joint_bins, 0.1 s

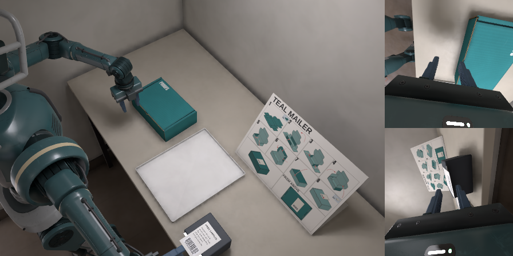R joints 2 87 -98 107 -81 -88 71, 215 -484 89, 97 -13 -20, -20 2 -98, 34. L joints 67 26 -80 98 70 -92 -28, 437 71 141, 0 0 -100, 99 -14 0, 48. Torso joints 478. Base. Camera 32 -776 1234, 38 44 -81, 75 -67 -2

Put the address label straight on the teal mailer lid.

130 128 130 127 129 131 128 79 128 128 128 128 128 128 128 111 128 128 128 128
